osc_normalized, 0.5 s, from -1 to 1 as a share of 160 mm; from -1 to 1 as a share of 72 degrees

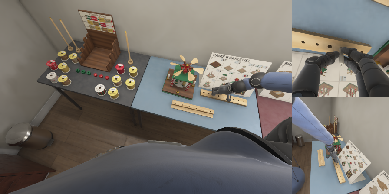R 564 -655 56, 37 -2 -93, 22 97 6, 3, tips 0 -14 177, 15 11 179, -15 10 179. Base. Camera 119 -19 931, 48 -6 -88, -12 -99 -1

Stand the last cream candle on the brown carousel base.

[-0.002, -0.002, 0.089, 0.000, 0.000, 0.000, 1.00, 0.000, 0.000, 0.000, 0.000, 0.000, 0.000, 0.000, 0.000, 0.000, 0.000, 0.000, 0.000]
